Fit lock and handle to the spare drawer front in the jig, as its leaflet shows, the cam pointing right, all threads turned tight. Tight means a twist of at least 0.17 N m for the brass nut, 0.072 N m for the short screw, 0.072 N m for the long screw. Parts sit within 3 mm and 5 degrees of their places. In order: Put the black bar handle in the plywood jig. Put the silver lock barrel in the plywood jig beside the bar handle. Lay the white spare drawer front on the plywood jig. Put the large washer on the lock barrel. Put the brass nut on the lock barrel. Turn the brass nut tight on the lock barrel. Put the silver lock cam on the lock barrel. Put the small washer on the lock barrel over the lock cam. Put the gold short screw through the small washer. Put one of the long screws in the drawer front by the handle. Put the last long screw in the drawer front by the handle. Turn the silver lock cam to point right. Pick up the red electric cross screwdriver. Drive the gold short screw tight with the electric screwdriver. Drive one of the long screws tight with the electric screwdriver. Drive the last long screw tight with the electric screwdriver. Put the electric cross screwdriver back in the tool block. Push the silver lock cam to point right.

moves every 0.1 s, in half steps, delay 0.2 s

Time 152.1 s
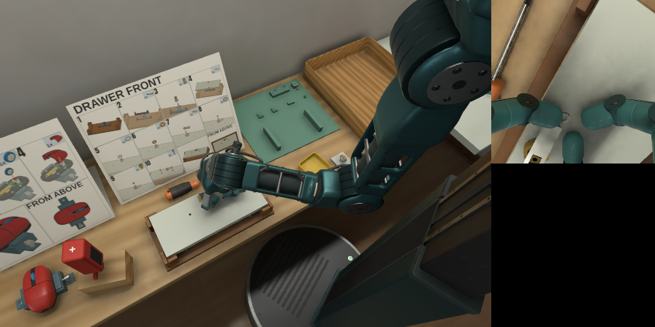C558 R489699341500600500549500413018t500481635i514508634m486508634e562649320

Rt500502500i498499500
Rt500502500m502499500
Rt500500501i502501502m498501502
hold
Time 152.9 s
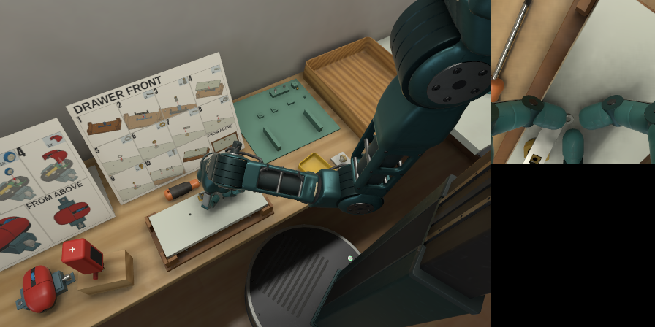C558 R489699341500600500549500413013t500485636i513507636m487507636e562649320

Rt500504500i496498500m504498500
Rt500504500i496498500m504498500
Rt500501499i498499499m502499499
Rt500503497i496498496m504498496
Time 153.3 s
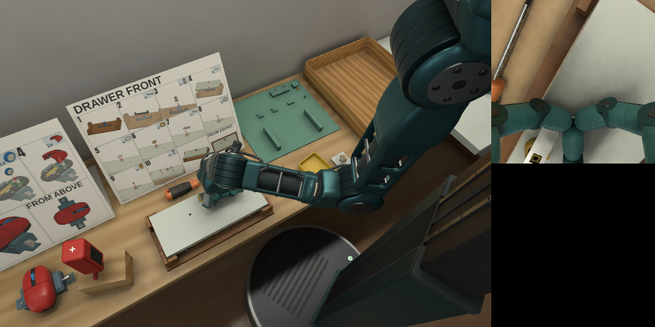C558 R489698341500600500549500413004t500490636i509505636m491505636e562649320

hold
hold
hold
R500496500
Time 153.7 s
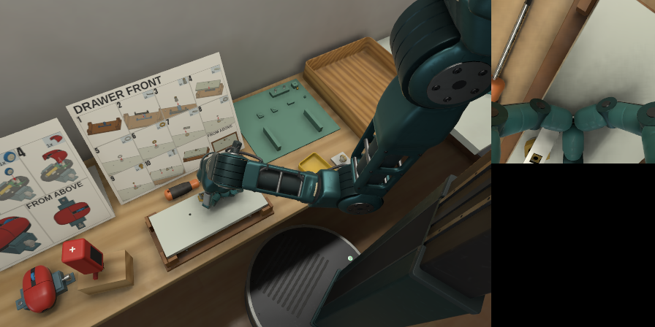C558 R489698341500600500549500413004t500490636i509505636m491505636e562649320

R500490500
R498482500500498502500
R496476499499494504500
R491474498497484511500
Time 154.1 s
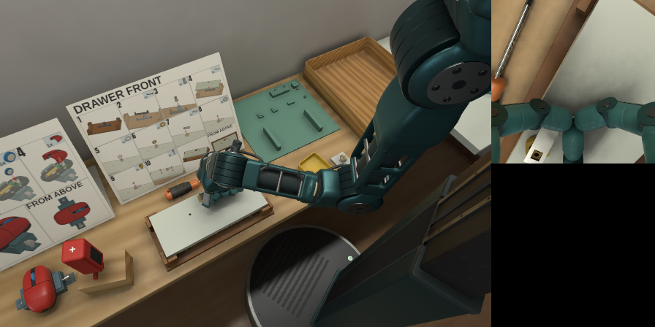C558 R489698341500600500549500413004t500490636i509505636m491505636e562649320

R485474498496476517500
R481480497496468524500
R477488498494464526500
R475496498492464527500
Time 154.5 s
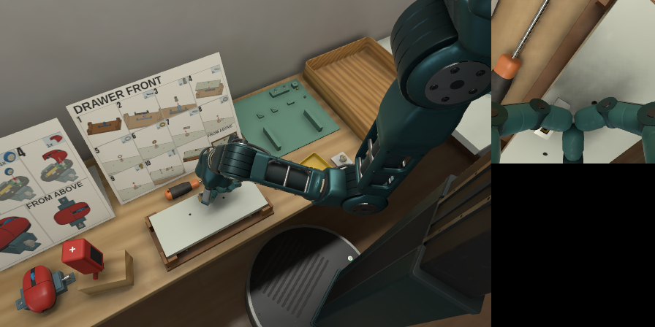C558 R486692340491600497560503420004t500490636i509505636m491505636e565649320

R477498498492464527500
R481502497494470524500
R483504498497476519500
R487510499498484515500
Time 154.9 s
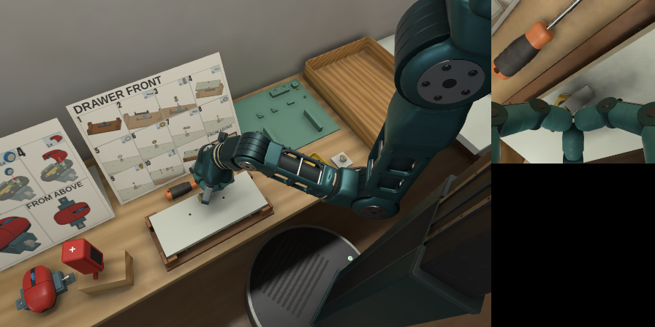C558 R481691340475596488577512438004t500490636i509505636m491505636e571649317

R494512499498490509500
R498508500
hold
hold
